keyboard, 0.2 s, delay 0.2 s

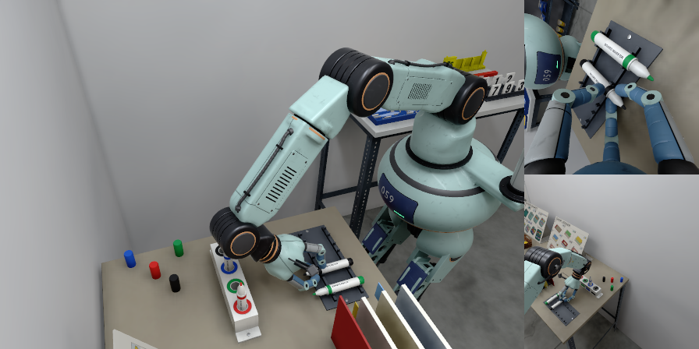R 115 733 564, 65 72 22, -69 69 -23, 16, tips 0 -20 146, 13 7 147, -11 6 147. Base. Camera 759, 0 63 77, 100 0 0

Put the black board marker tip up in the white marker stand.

> a2 r24 w1 k1 q1 j2 x16 index 0 0 1
